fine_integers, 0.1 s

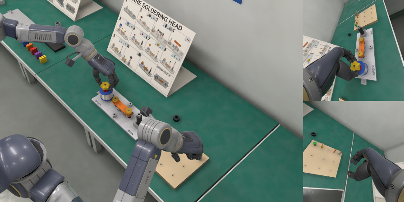R 482 -392 191, 0 1 -100, 97 -25 0, 29, tips 15 24 125, 24 69 125, 6 69 125, -10 40 66, -21 39 59. L 548 102 88, 0 0 -100, -47 89 0, 29, tips 14 -24 124, 24 -68 126, 6 -68 125, -10 -43 56, -22 -42 51. Base. Camera 10 -756 1097, 45 49 -74, 73 -68 0
48172,-39236,19113,-24812,-19195,-37,2950,1500,2423,12464,2355,6875,12515,584,6871,12509,-1004,4013,6557,-2127,3855,5919,54782,10173,8811,7522,-30499,-53,2933,1430,-2396,12423,2407,-6814,12577,610,-6844,12520,-999,-4298,5558,-2170,-4162,5056,0,0,0

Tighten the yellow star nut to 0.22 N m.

48147,-39275,19112,-24814,-19193,-41,2963,1514,2382,12466,2363,6912,12519,582,6877,12506,-1016,4082,6491,-2095,3860,5925,54603,10086,8749,1586,-31360,-78,1453,1653,-4039,12029,2280,-5843,12342,644,-6123,12287,-1032,-4243,5576,-2099,-4085,5108,-3,5,4
